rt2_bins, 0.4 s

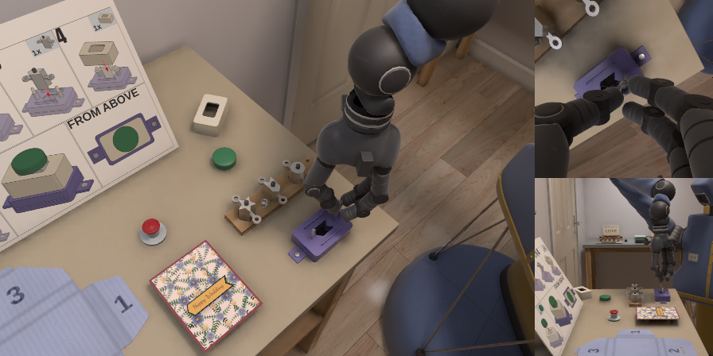R 595 64 87, -1 8 -100, -100 -3 1, 0, tips 0 -12 176, 15 13 179, -15 9 177. Base. Camera 744 438 665, -5 -59 -81, -100 0 6

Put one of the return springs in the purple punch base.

0 128 128 127 128 128 128 255 128 128 128 128 128 128 128 128 128 128 128 128
